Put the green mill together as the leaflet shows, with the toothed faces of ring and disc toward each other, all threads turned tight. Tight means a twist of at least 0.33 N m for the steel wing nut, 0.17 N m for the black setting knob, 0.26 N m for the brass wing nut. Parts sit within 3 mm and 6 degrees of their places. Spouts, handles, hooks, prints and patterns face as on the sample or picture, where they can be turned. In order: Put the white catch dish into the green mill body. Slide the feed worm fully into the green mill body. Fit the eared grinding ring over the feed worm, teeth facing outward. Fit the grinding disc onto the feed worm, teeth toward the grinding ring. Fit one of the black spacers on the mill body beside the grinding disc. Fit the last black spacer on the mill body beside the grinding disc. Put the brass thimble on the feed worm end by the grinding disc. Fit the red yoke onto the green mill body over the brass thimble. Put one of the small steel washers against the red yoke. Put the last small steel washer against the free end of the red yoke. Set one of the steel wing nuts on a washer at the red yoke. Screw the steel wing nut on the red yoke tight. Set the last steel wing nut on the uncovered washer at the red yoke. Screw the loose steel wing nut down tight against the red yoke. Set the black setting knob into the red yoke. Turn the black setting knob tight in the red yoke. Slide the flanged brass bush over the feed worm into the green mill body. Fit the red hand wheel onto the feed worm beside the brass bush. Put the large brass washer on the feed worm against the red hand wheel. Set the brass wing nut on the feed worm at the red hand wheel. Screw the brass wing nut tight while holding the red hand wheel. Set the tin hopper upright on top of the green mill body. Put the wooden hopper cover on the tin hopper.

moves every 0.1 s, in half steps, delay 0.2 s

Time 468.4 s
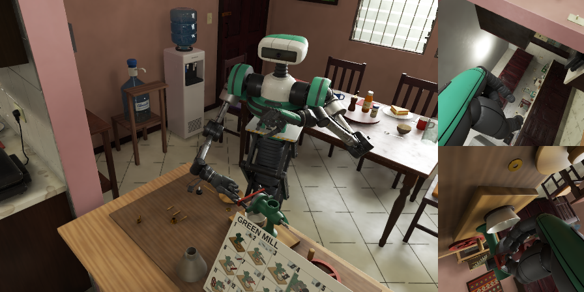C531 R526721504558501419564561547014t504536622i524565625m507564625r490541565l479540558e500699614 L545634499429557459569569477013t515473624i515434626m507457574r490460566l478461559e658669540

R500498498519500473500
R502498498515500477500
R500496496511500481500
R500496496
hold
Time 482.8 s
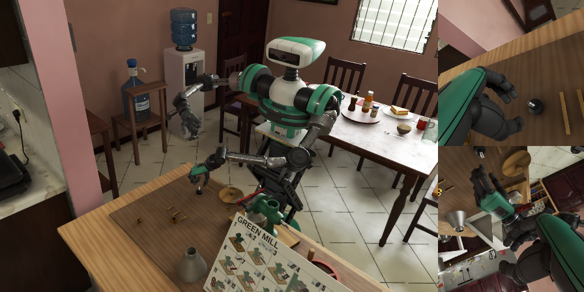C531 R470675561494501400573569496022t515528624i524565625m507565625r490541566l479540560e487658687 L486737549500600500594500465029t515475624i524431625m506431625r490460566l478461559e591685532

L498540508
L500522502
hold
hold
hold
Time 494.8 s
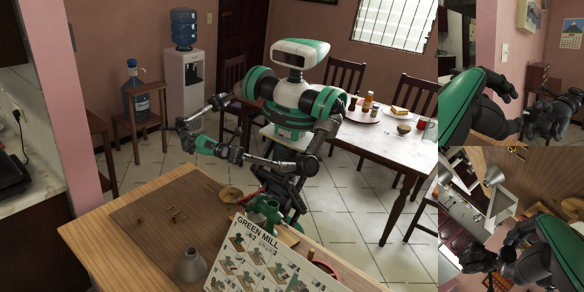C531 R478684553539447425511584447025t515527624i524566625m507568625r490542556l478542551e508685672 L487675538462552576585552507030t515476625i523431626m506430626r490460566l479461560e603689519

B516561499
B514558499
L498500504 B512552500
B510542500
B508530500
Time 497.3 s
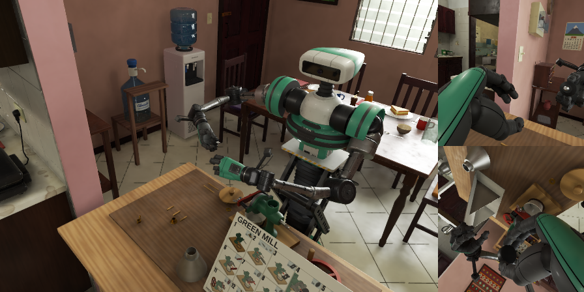C531 R500666544553475419504596473025t515527624i524566625m506568625r490542556l478542551e528662656 L508675503462552576585552508030t515476625i523431626m506430626r490460566l479461560e623689485

R502430592529486513500
R506434592529486515500e500480506
R512444588529484515500e500482506
R532470579529484517500e506496508
R549502568527484517500
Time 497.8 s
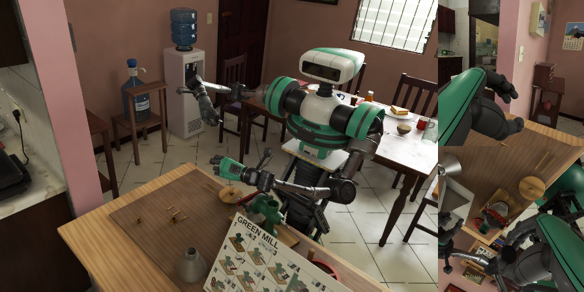C531 R502651567563503423494600499025t516527624i523566625m506567625r490543556l478542551e530658658 L507675503462552576585552508030t515476625i523431626m506430626r490460566l479461560e623689485

R564538545523486515500
R569562523517488513500e539542516
R568578501511492512500e547528526
R561584483506494510500e547522526
R548586462500498506500e537524516
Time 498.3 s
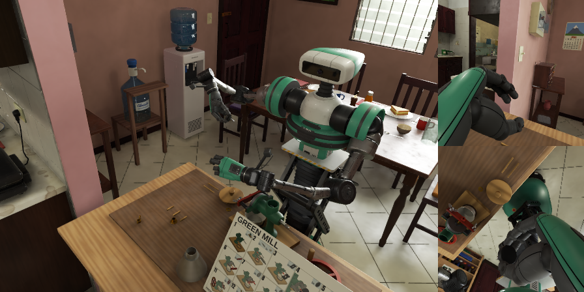C531 R519664576569526432479596516025t516527624i523566625m506567625r490543556l478542551e538666663 L507675503462552576585552508030t515476625i523431626m506430626r490460566l479461560e623689485

R536584446492502502500t500517495e526522507
R523582433488506501500e516518503
R515578425484506499500e504520494
R510576421484508499500
R510576421484510497500
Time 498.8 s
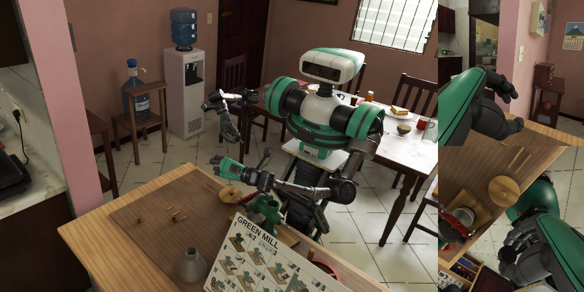C531 R527685560567521429478597507025t515527624i523566625m506568625r490543556l478542551e543671664 L507675503462552576585552508030t515476625i523431626m506430626r490460566l479461560e623689485

R508574422484510497500
R508576422482510497500
R506576420482510499500e471512469
R504576422484510499500e476532461
R504574424484510499500e490554452
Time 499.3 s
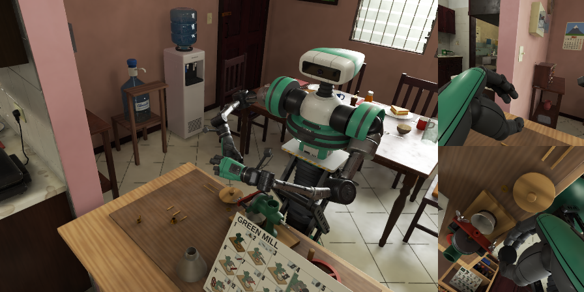C531 R529702541563509423481598495025t515527624i523566625m506568625r490543556l478542551e537672659 L508675503462552576585552508030t515476625i523431626m506430626r490460566l479461560e623689485

R505572426486510499500e506570450
R505560438488508499500e512564453
R504544454492506498500
R503524474496504500500
R500508490
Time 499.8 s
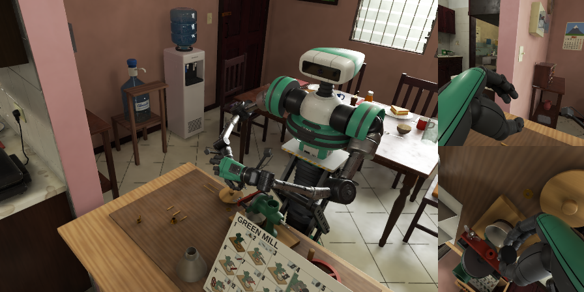C531 R531718524559498419482597484025t515527624i523566625m506568625r490543556l478542551e538687648 L507675503462552576585552508030t515476625i523431626m506430626r490460566l479461560e623689485

hold
hold
R504500494
R507498486498500498500
R509498484
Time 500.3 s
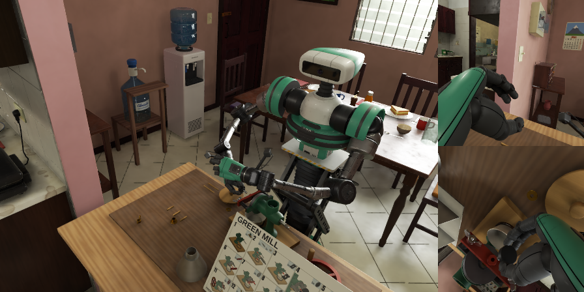C531 R532719522558498418481597484025t515527624i523566625m506568625r490543556l478542551e538688646 L507675503462552576585552508030t515476625i523431626m506430626r490460566l479461560e623689485

R509500486
R508500490
R504498496
hold
hold
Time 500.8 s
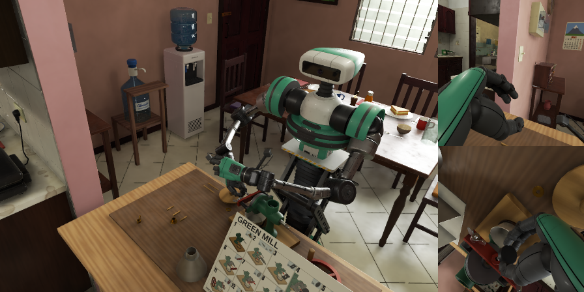C531 R533719519558496419482597483025t515527624i523566625m506568625r490543556l478542551e538690644 L507675503462552576585552508030t515476625i523431626m506430626r490460566l479461560e623689485

R502500498498500498500
R504502494496498498500
R506502492496498498500
R506500492
R506500494
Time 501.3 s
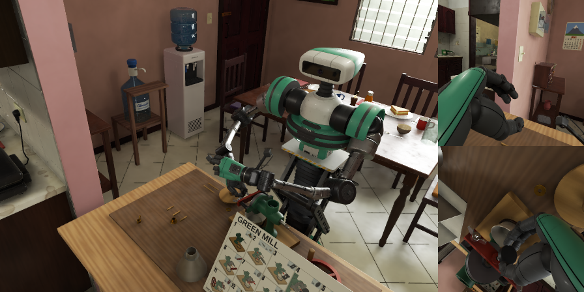C531 R534719518559494419484597481025t515527624i523566625m506568625r490543556l478542551e539692643 L507675503462552576585552508030t515476625i523431626m506430626r490460566l479461560e623689485

R504498496
R502498496
hold
hold
hold
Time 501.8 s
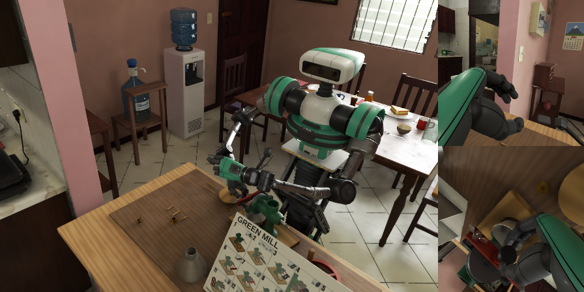C531 R535719517559494419484597481025t515527624i523566625m506568625r490543556l478542551e539692642 L507675503462552576585552508030t515476625i523431626m506430626r490460566l479461560e623689485

R506500494
R509500488
R509498488m501493498
R508498492
R504500496
R502500498
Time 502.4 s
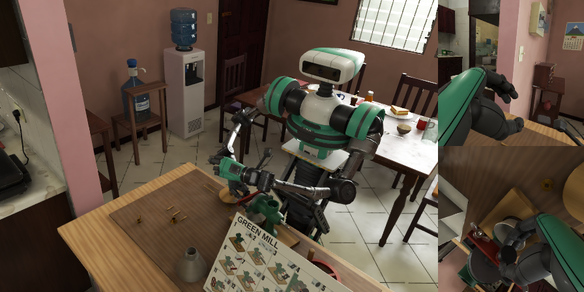C531 R537719515559494419484597481025t515527624i523566625m507568625r490543556l478542551e539693641 L507675503462552576585552508030t515476625i523431626m506430626r490460566l479461560e623689485

hold
hold
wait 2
R500500500515500479500
R500500500530498457500
R500500500543496440500
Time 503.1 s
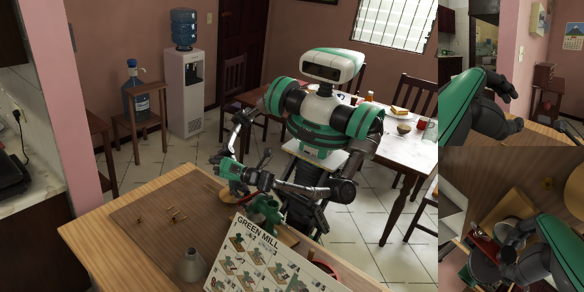C531 R537719515558494419488598484025t514527624i523566625m507568625r490543556l478542551e538693640 L508675503462552576585552508030t515476625i523431626m506430626r490460566l479461560e623689485

R498500500549494434500
R498498500547494436500
R500498502538496446500t503517495
R500498502522498467500
hold
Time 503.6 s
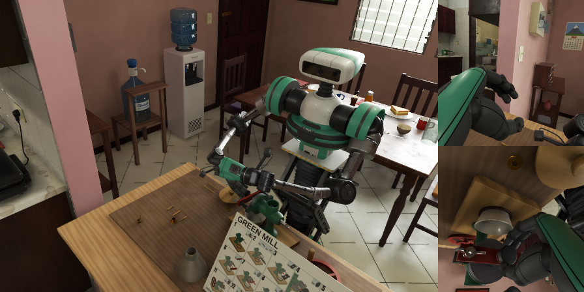C531 R537719515558494419543587525025t514527624i523566625m507568626r490543556l478542551e532694627 L507675503462552576585552508030t515476625i523431626m506430626r490460566l479461560e623689485

hold
R498498504
R496498506
hold
hold
hold
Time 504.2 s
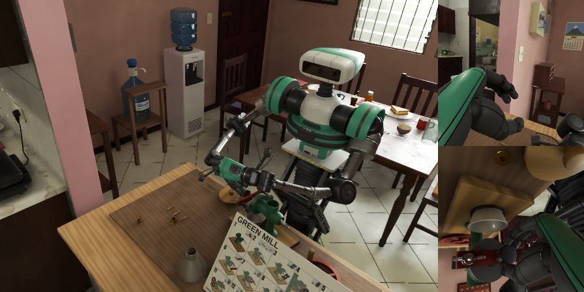C531 R537719515559494419545585526025t515527624i523566625m507568626r490543556l478542551e531694626 L508675503462552576585552508030t515476625i523431626m506430626r490460566l479461560e623689485

Rt502512497i499493498m499493498
Rt501504499i500497499m500498499
Rt500499500i500501500m500501500
Rt499499500i500501500
R496500504t499498500i499501500m500501500
Rt500497500i499502500m500502500
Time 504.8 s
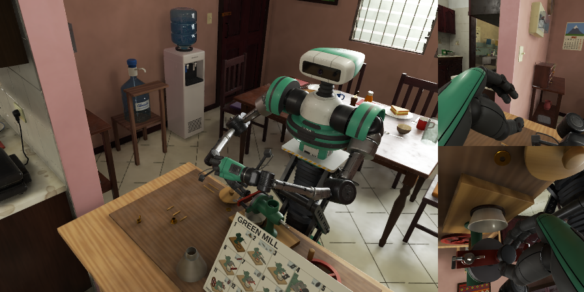C531 R537719515559494419545586526029t516526624i524569625m507570626r490543556l478542551e531694626 L508675503462552576585552508030t515476625i523431626m506430626r490460566l479461560e623689485

Rt500494500i500505500m500505500r500499501l500499501
Rt500494500i500506500m500505499r500499502
Ri500504500m500503499r500498506l501498505
Rr500499504l501499504
hold
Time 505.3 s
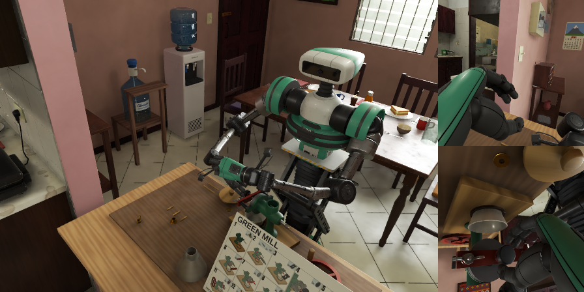C531 R536719515558494419545586526039t515520624i523574625m507575626r490542557l478541552e531694626 L507675503462552576585552508030t515476625i523431626m506430626r490460566l479461560e623689485

Rt500499500r500498503l500500502
Rr500498503
Rr500499503l500500502
Rr500500502
R500498500496500504500r500501502l501500503
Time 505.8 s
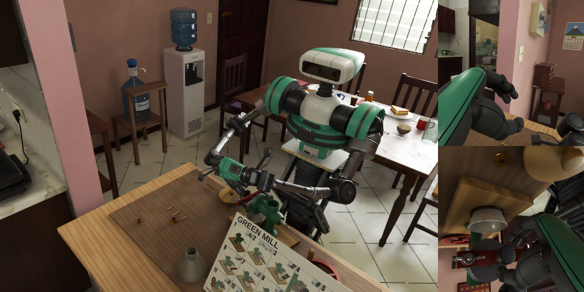C531 R536719515558494419545586526042t515519624i523575625m507575625r490539564l478539557e531694626 L507675503462552576585552508030t515476625i523431626m506430626r490460566l479461560e623689485

R500500500483502523500t500505500i500498500m499498500l501500502
R502500500468504544500t500501500i500499500
R502500500455504562500t500506499i500497499m500497499
R502500500447504575500t500498500i501500500m500499500
R502500500444506579500m500501500
R502500500442506579500m500501501
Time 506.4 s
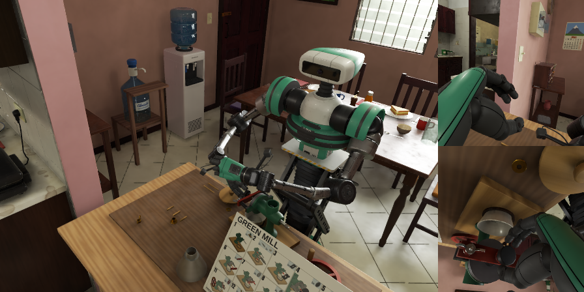C531 R536719515559494419506600497035t515523624i523572625m506573625r490540566l479539559e536693636 L507675503462552576585552508030t515476625i523431626m506430626r490460566l479461560e623689485

R500500500442506579500
R500498500442506579500
R500498500447506571500
R500500500455506560500
R500502498459506556500e586544490
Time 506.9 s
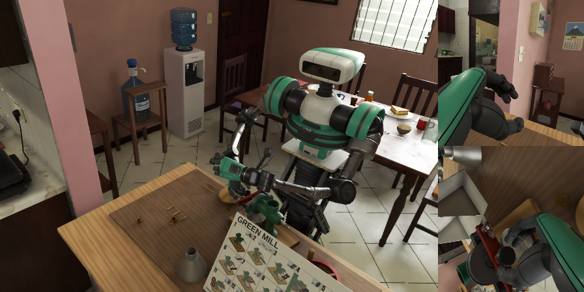C531 R536719515559494420443567453039t515520624i524573625m506574626r490540566l479539559e549696646 L508675503462552576585552508030t515476625i523431626m506430626r490460566l479461560e623689485

R500500498458504554500
R502500500459504556500
R502498502459504556500
R502500502459506556500
R500500500462504552500e555524439
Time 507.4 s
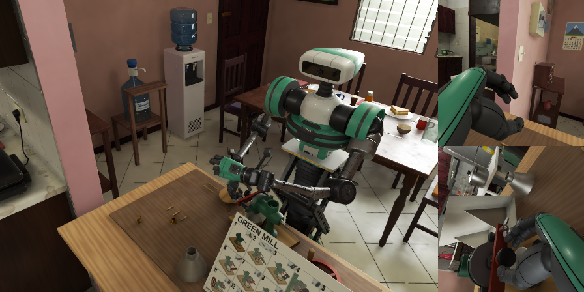C531 R536719515559494419421519441039t515520624i524573625m506574626r490540566l479539559e575709637 L507675503462552576585552508030t515476625i523431626m506430626r490460566l479461560e623689485

R500498498477504531500
R498498500
hold
hold
hold
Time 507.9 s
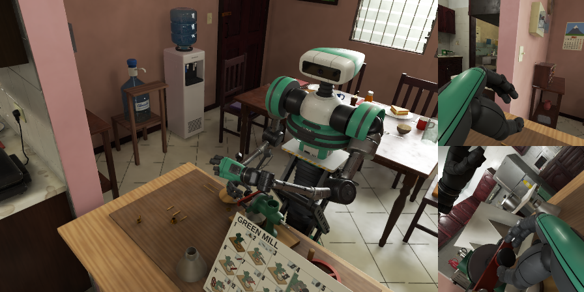C531 R536719515558493419419485444039t515520624i524573625m506574626r490540566l479539559e583712629 L507675503462552576585552508030t515476625i523431626m506430626r490460566l479461560e623689485

hold
R502502498
hold
hold
hold
R504498500502498498500t500504500i500496500m500495500e489496513
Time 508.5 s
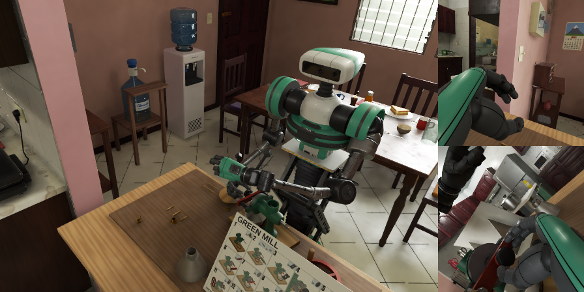C531 R536719515558493419419485443039t515520624i524573625m506574626r490540566l479539559e583712629 L507675503462552576585552508030t515476625i523431626m506430626r490460566l479461560e623689485

R506498502504498496500t500505500i500495500m500494500e485494519
R506500502i500495500m500494500e491496516
R502500502504500494500t500504500i500495500m500494500
R502500500517498477500t500503500i500495500m500499499
R502500498532496456500t500504500i500495500
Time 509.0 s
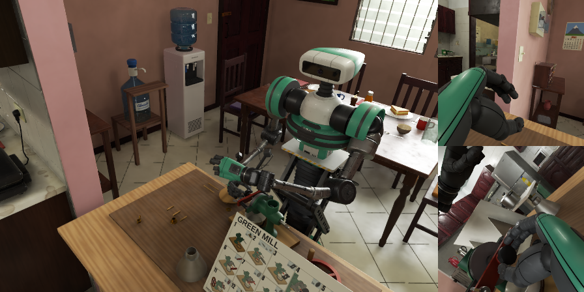C531 R537719515558494419419488443030t515524624i524568625m506569626r490540566l479539559e581711632 L507675503462552576585552508030t515476625i523431626m506430626r490460566l479461560e623689485

R504500498540496446500t501506499i499497499m500494498
R504498498541496444500t502520494i498490497m499487496r500500498l500500498e343422569
R506498496541494444500t504533487i497483494m499481493r500500497
R506500496540494448500t505536484i497481493m499479491l501500497
R504502498538496452500t505536484i497481493r500500497
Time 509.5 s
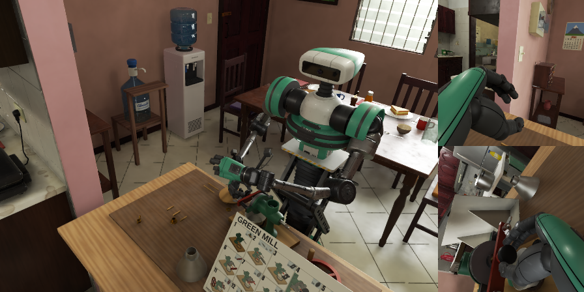C531 R537719515558493419426536444025t515527624i524566625m506567625r490540565l479540558e550696647 L507675504462552576585552508030t515476625i523431626m506430626r490460566l479461560e623689485

R502502500536498454500r500500497l501501498e383392475
R500502502536498454500l500500498
R500502500543496444500t503530488i497485495m500484494r500500497l500500498
R500502500555494425500l500500498
R500500498564492411500t502534486i497484494m499483493r500501497l500501498
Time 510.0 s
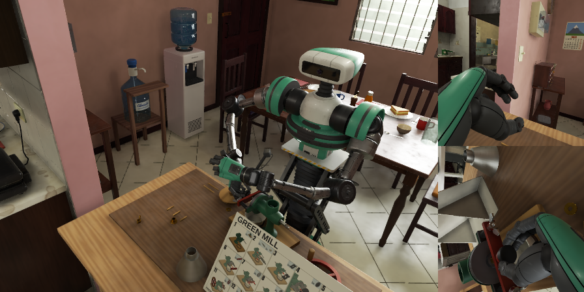C531 R537719515558494419452578460024t516527624i525565625m506566625r490540561l479540555e524674643 L508675503462552576585552508030t515476625i523431626m506430626r490460566l479461560e623689485

R500500498568492405500t503538483i496482493m499482492l500501498
R500498498566492409500i497483494l500501498
R500498498558492417500i497483494r500501499
R500496498541494438500t502520494i499491498m499490497
R500496498521496469500t501500500i499500500m499500500r500500501l500500501
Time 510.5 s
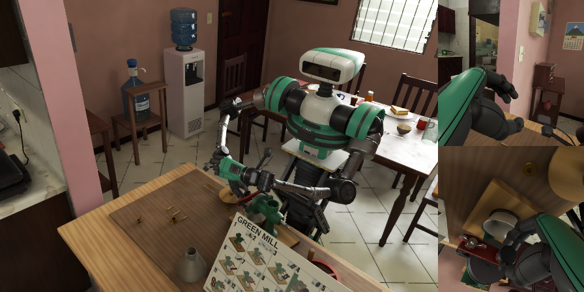C531 R537720514558495419526596512024t515526624i524564625m507566625r490541557l478541552e520678631 L508675503462552576585552508030t515476625i523431626m506430626r490460566l479461560e623689485

R500496498504498494500t501499500i500501500m499500500r500499501
R502498498496500504500t501498500i499501499m500501499
R502498498487502517500t500498499i500501499m500501499
R502498500474504535500t500497500i500502500m500502500
R500498500457504558500t500494500i500508501m500507500r500500502l501499502
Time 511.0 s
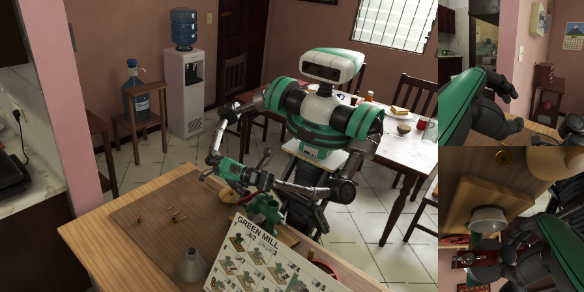C531 R537719514559495419542587525029t516524624i524567625m506568625r490540558l478541552e520679629 L507675503462552576585552508030t515476625i523431626m506430626r490460566l479461560e623689485

R500500502444506577500t500496501r500500504l501499504
R502500502436506589500i499504500m500503499r500499504l500500503
R502500502432506593500r500500502l500500503e516480549
R500498502438506585500m500499500r500500502
R500500502451506566500r500500502l500500502
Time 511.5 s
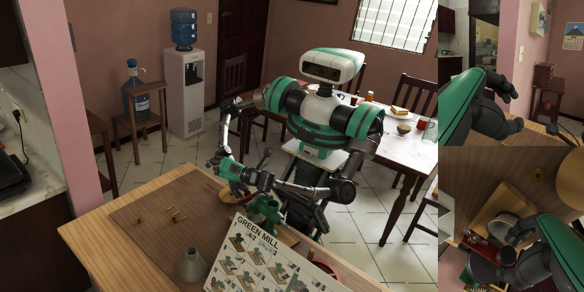C531 R537719514559494419483596480040t515519625i524574625m506574625r491540562l478540556e523674641 L507675503462552576585552508030t515476625i523431626m506430626r490460566l479461560e623689485

R504498500460504552500t500501500
R506498498464502548500r500500502l500500501
R504498498464502548500r499500502l501499502
R500502502460504552500
R498500504458506554500l500499501
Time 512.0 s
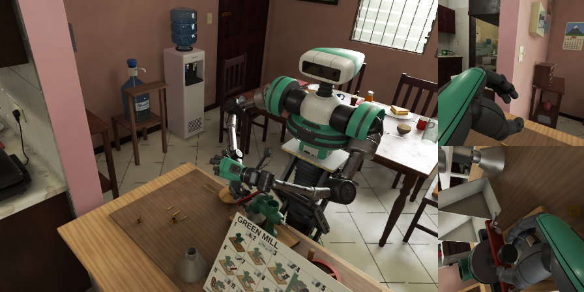C531 R538719514559494420435554447039t515520625i524574625m506574625r490540565l479540559e537687647 L507675503462552576585552508030t515476625i523431626m506430626r490460566l479461560e623689485

R496502506457506558500
R498500504453506564500
R500502502453506562500t500504499i500498500m500497500e612548415
R502500500472504539500t500506499i500496500m500495500
R500498498491502512500
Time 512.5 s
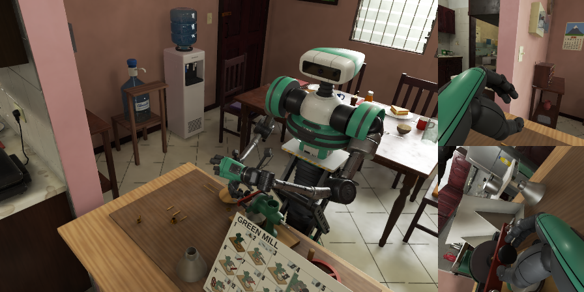C531 R537719516559494419419500441039t515520625i524574625m506574625r490540566l478539560e580711634 L508675503462552576585552508030t515476625i523431626m506430626r490460566l479461560e623689485

Ri500496500m500495500
R500500500506500492500t499502500i500496500m500495500
R502498498521498473500t499502500i500496500m501500500
R502498498534496454500t500498500i500496500
R504500498540494446500t501507498i500498499m500495498e373444576
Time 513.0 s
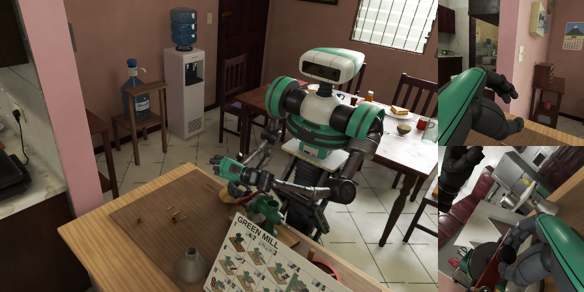C531 R537719515558493419419491442028t515525624i524568625m506568626r490540566l478539560e578710635 L507675503462552576585552508030t515476625i523431626m506430626r490460566l479461560e623689485

R504500496542494446500t503521494i499492497m499487495r500501498l501500498
R506500496542494446500t504533488i498485495m499482493r500500497
R506500498538496448500t504535485i497483494m499481492l501501497
R504502498534498454500r500500497
R502502500532498460500i497483495r500500497l501500498
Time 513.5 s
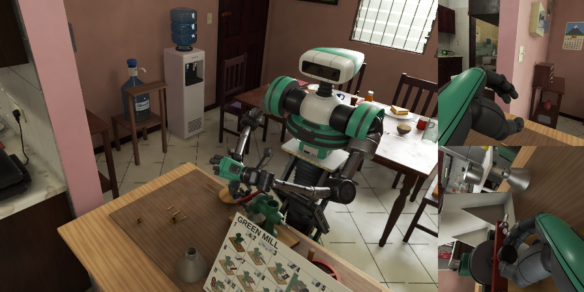C531 R537719515559493419433552447024t516528623i524566624m506568625r490540563l479539557e539688647 L507675504462552576585552508030t515476625i523431626m506430626r490460566l479461560e623689485

R500502502530498461500r500500497l500500498e427420473
R498502500532496458500t501534486r500500497l500500498
R500502500545494442500
R500502500558492421500t501535485r500501497l500501498
R500502500566492409500
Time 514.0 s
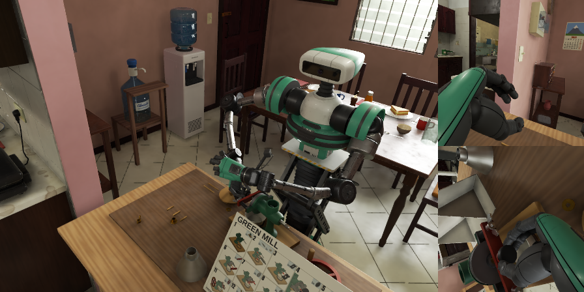C531 R537719515558494419462586466024t517527624i523565625m506566624r490540559l478540554e521670642 L508675503462552576585552508030t515476625i523431626m506430626r490460566l479461560e623689485

R502500498568492407500
R502498500564492411500t501536484m499483493r500501499l500501498
R502498500554492421500t501530489i498488496m500486495
R502498500532494450500t500512497i499495499m500494498l501500500
R502496500511498481500t501499500i500501500m500500499r500499501l500499501
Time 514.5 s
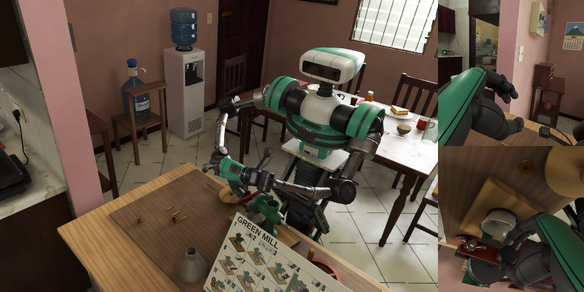C531 R537720514558495419537591520024t515527624i523565625m506567625r490541557l478542551e517674629 L507675503462552576585552508030t515476625i523431626m506430626r490460566l479461560e623689485

R502496500500500500500t501499500m500500499
R502496500494500506500t501498500i500501500m500501499
R502498498481502523500t500498500i500502500m500501500
R502498500466502544500t500494500i500505500m500504500l501500501
R500500500451504568500t499494500i500507500m500507500r500500502l501498503
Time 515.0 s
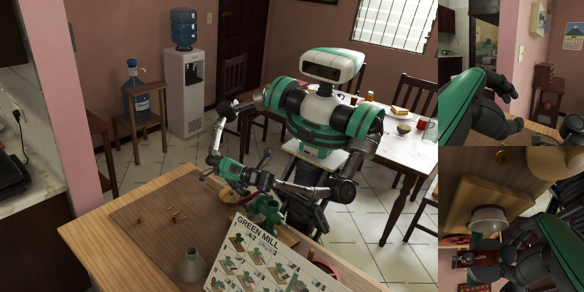C531 R537719514558494419538590521030t516524624i524568625m506569625r490540558l478541552e518675629 L507675503462552576585552508030t515476625i523431626m506430626r490460566l479461560e623689485

R500500502440506585500t499496500r500501505
R500500502434508591500t499499500i500502500m500501500l500499505
R502498502434508591500r500499503
R502498502447506573500t500501500r500499503
R500500502464504550500r500500502l501500502
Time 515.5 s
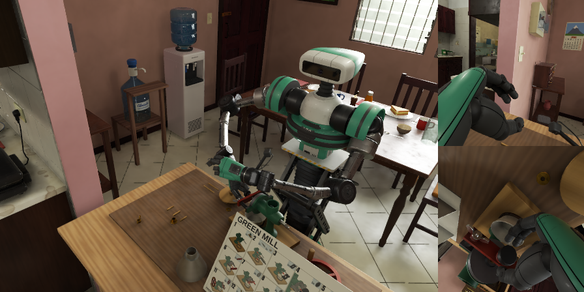C531 R537719514559494419469590471040t515519624i524574625m506574625r490540563l478539558e521671641 L508675503462552576585552508030t515476625i523431626m506430626r490460566l479461560e623689485

R500500500474502535500r500500502
R504500498476502533500e535542516
R504500498476502533500r500500501e565572523
R500500502479502527500
R496500504487502515500
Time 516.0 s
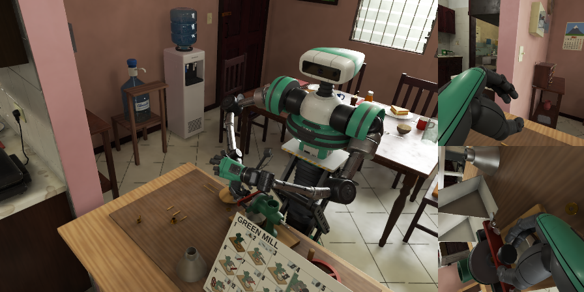C531 R538719514559494419441565452039t515520624i524574625m506574625r490540565l479539559e530680645 L507675503462552576585552508030t515476625i523431626m506430626r490460566l479461560e623689485

hold
hold
hold
R504498498485500521500
R504496498468502544500
